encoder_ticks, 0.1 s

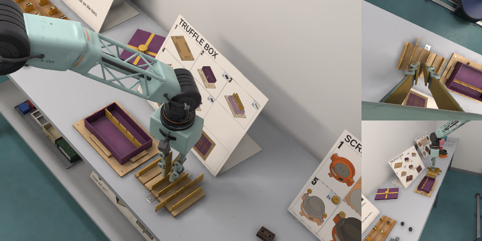R joints 25 57 71 0 52 -40, 905 -404 73, -1 0 -100, -26 97 0, 14. Torso joints 167. Camera 188 -1094 1491, 47 44 -77, 75 -66 8
2330,2691,2860,2047,2644,1596,14,167

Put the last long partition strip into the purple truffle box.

2345,2701,2841,2043,2650,1680,14,167
